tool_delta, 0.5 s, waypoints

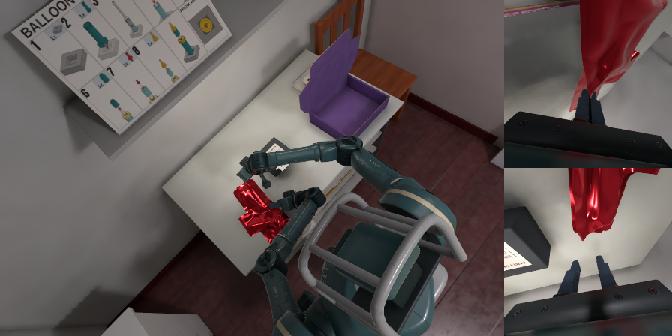R -255 1130 538, -44 86 25, -62 -9 -78, 31. L -157 1219 417, -83 56 9, -53 -71 -46, 2. Base. Camera 1247, -18 88 43, 98 20 0

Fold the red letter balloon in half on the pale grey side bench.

R500500500500500500500 L498503498499500501520 B500500500
